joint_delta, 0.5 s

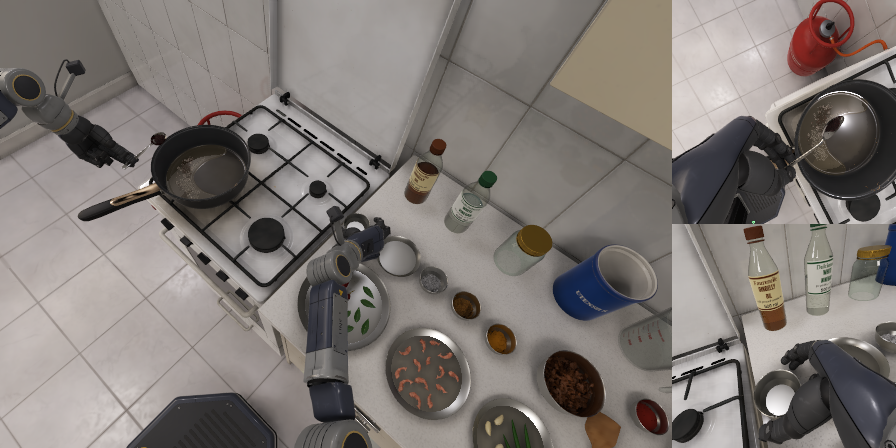R joints 1 56 -62 46 4 -42 115, 734 26 25, 43 56 -71, 79 -61 0, 84, tips 15 -3 125, 24 96 125, 6 96 125, -10 40 62, -22 39 56. L joints 84 82 -88 64 101 -79 78, 463 512 108, 30 -76 -57, -5 -61 79, 0, tips 15 -39 124, 23 -53 125, 7 -51 125, -10 -43 56, -22 -42 51. Torso joints 651. Camera 322 -173 815, 42 27 -87, 65 -76 8

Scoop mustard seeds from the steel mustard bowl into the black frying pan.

R514516491535526467486501t500500500i500500500m500500500r500500503l501500504 L414583408539410481640500t500491497i499505498m499505497r500500500l501500500
